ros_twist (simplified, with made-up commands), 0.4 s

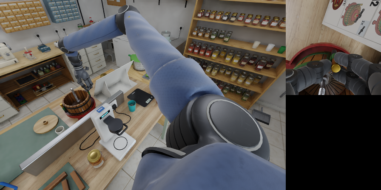R 925 -399 179, 0 2 -100, -96 -27 0, 1, tips 0 -14 176, 15 10 178, -15 10 177. Base. Head -53 43. Camera 109 -73 810, 44 -58 -69, -80 -60 0

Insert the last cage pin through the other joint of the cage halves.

twist: {linear: {x: 0.000, y: 0.000, z: -0.001}, angular: {x: 0.00, y: 0.00, z: 0.00}}
gripper: {position: 0.000}
thumb: {thumb_x: 0.000, thumb_y: 0.000, thumb_z: 0.000}
index: {index_x: 0.000, index_y: 0.000, index_z: 0.000}
middle: {middle_x: 0.000, middle_y: 0.000, middle_z: 0.000}
cmd_vel: {linear: {x: 0.000, y: 0.000}, angular: {z: 0.000}}
head: {pan: 0.00, tilt: 0.00}
